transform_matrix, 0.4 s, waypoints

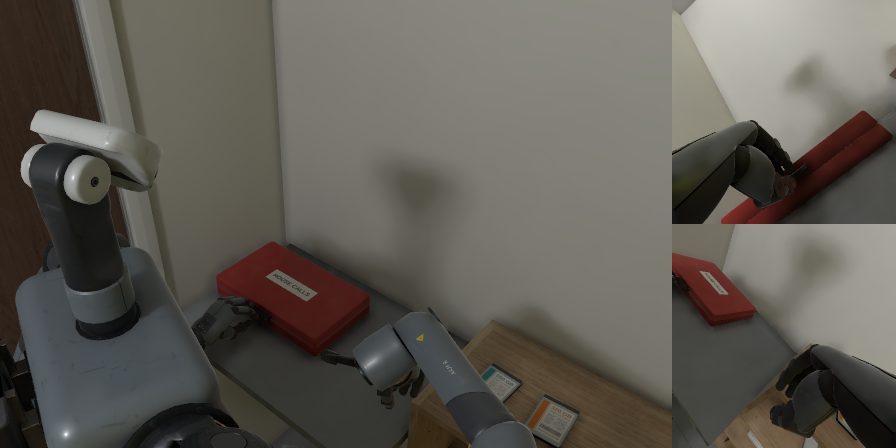R 453 33 993, 0 0 -100, 83 55 0, 20, tips 17 28 123, 25 65 124, 6 65 124, -14 65 121. L 359 472 854, 78 27 -56, -53 -18 -83, 5, tips 17 -36 123, 24 -57 125, 6 -58 125, -13 -55 122. Base. Camera 5 -553 1855, 41 72 -57, 87 -50 0
right matrix: -0.554 0.833 0.002 0.453 0.833 0.554 0.000 0.033 -0.001 0.002 -1.000 0.993; gripper: 0.020; thumb: 0.017 0.028 0.123; index: 0.025 0.065 0.124; middle: 0.006 0.065 0.124; ring: -0.014 0.065 0.121
left matrix: 0.324 -0.534 0.781 0.359 -0.946 -0.176 0.272 0.472 -0.008 -0.827 -0.563 0.854; gripper: 0.005; thumb: 0.017 -0.036 0.123; index: 0.024 -0.057 0.125; middle: 0.006 -0.058 0.125; ring: -0.013 -0.055 0.122
base: 0.000 0.000 0.000

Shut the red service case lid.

right matrix: -0.554 0.833 0.005 0.452 0.833 0.554 0.001 0.032 -0.002 0.004 -1.000 0.994; gripper: 0.021; index: 0.025 0.066 0.124; middle: 0.006 0.066 0.124; ring: -0.014 0.064 0.121
left matrix: 0.325 -0.654 0.683 0.328 -0.946 -0.219 0.240 0.437 -0.007 -0.724 -0.690 0.927; gripper: 0.031; thumb: 0.017 -0.023 0.124; index: 0.025 -0.071 0.125; middle: 0.006 -0.070 0.125; ring: -0.014 -0.071 0.121
base: 0.000 0.000 0.001
